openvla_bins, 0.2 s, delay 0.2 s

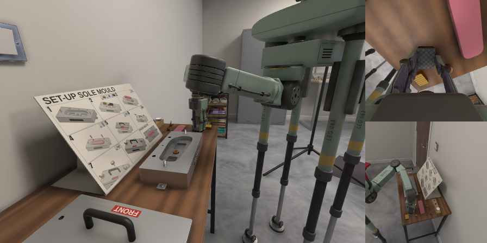R 83 25 862, 4 95 29, -71 -18 68, 40. Base. Camera 1109, -4 -96 -29

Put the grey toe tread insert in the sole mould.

127 118 124 128 128 128 63 128 128 128
